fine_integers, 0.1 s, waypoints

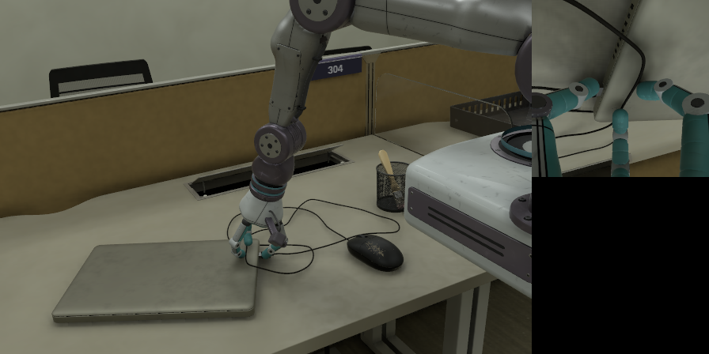R 434 253 26, 27 18 -94, 57 76 31, 32, tips 0 -28 121, 20 12 119, -15 8 117. Camera -323 547 500, 85 -37 -38, -43 -90 -6
43385,25279,2649,9516,27529,3896,3164,0,-2778,12069,1996,1152,11852,-1450,837,11729

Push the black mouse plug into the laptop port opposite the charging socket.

43949,24717,2362,9350,27537,3858,6049,0,-3878,12369,3296,1952,12352,-3261,1863,12294
